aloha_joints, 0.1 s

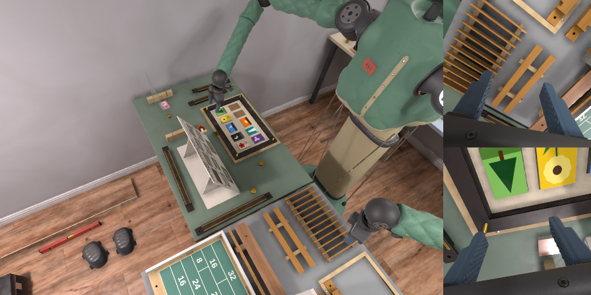R joints 40 79 -78 107 61 -48 35, 586 -564 89, 20 1 -98, -4 100 1, 74. L joints 20 78 -33 134 74 -90 -17, 504 408 334, 0 0 -100, 92 39 0, 58. Torso joints 943. Base. Camera 1039 434 1267, -25 -50 -83, -89 45 1
[0.355, 1.355, -0.567, 2.339, 1.283, -1.566, -0.300, 0.52, 0.707, 1.371, -1.355, 1.860, 1.061, -0.845, 0.619, 0.67, 0.943, 0.000, 0.000, 0.000]

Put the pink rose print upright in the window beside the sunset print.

[0.355, 1.355, -0.567, 2.339, 1.283, -1.566, -0.300, 0.52, 0.739, 1.336, -1.326, 1.723, 1.169, -0.854, 0.469, 0.67, 0.943, 0.000, 0.000, 0.000]
